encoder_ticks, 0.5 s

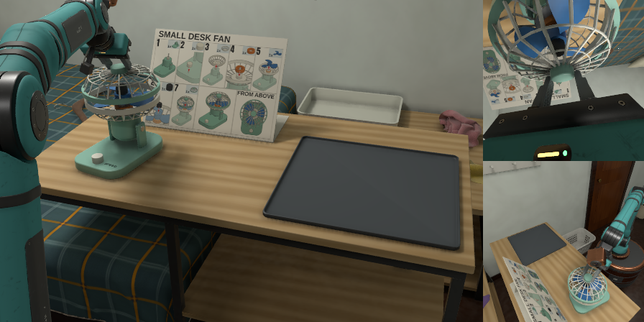R joints -31 13 82 -10 43 15, 838 428 1036, 64 24 -73, -35 94 0, 41. Base. Camera -206 -525 1506, 76 43 -49, 48 -88 -2
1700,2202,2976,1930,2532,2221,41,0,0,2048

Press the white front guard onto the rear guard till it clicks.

1700,2203,2989,1927,2518,2224,31,0,0,2048
